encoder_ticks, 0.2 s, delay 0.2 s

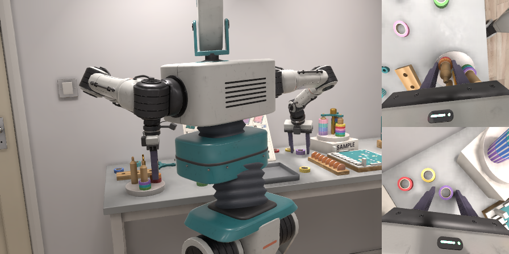R joints 84 96 -114 71 -95 47 -133, 295 -777 18, 14 -31 -94, -91 -41 0, 66. L joints 99 4 -119 86 -77 63 130, 441 -8 51, 0 0 -100, -81 59 0, 43. Torso joints 379. Base. Camera -773 776 509, 76 -62 -19, -63 -77 -5
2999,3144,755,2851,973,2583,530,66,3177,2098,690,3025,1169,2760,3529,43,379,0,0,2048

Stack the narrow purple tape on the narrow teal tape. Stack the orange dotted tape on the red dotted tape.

2999,3144,756,2851,972,2583,530,34,3177,2098,690,3026,1169,2759,3529,56,379,0,0,2048
